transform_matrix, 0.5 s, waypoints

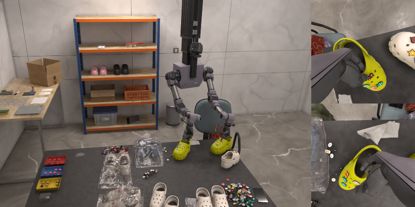R 561 -323 151, 49 -68 -55, -32 44 -84, 48, tips 15 14 124, 23 76 126, 5 78 125, -11 40 66, -27 38 59. L 649 47 123, 16 -78 -61, 10 -60 79, 0, tips 15 -37 123, 21 -52 124, 5 -52 125, -12 -43 55, -28 -41 51. Base. Camera 2558 -1475 1478, -85 36 -39, 39 92 1
right matrix: -0.808 -0.323 0.493 0.561 -0.590 0.440 -0.677 -0.323 0.001 -0.838 -0.546 0.151; gripper: 0.048; thumb: 0.015 0.014 0.124; index: 0.023 0.076 0.126; middle: 0.005 0.078 0.125; ring: -0.011 0.040 0.066; little: -0.027 0.038 0.059
left matrix: 0.983 0.095 0.157 0.649 0.182 -0.602 -0.778 0.047 0.020 0.793 -0.609 0.123; gripper: 0.000; thumb: 0.015 -0.037 0.123; index: 0.021 -0.052 0.124; middle: 0.005 -0.052 0.125; ring: -0.012 -0.043 0.055; little: -0.028 -0.041 0.051
base: 0.000 0.000 0.000

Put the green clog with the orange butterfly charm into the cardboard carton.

right matrix: -0.803 -0.326 0.499 0.577 -0.596 0.438 -0.673 -0.342 0.001 -0.838 -0.546 0.126; gripper: 0.033; thumb: 0.015 0.022 0.124; index: 0.023 0.071 0.125; middle: 0.005 0.072 0.125; ring: -0.011 0.040 0.065
left matrix: 0.983 0.095 0.157 0.649 0.182 -0.605 -0.775 0.046 0.021 0.791 -0.612 0.122; thumb: 0.017 -0.058 0.115; index: 0.020 -0.034 0.115; middle: 0.005 -0.041 0.119
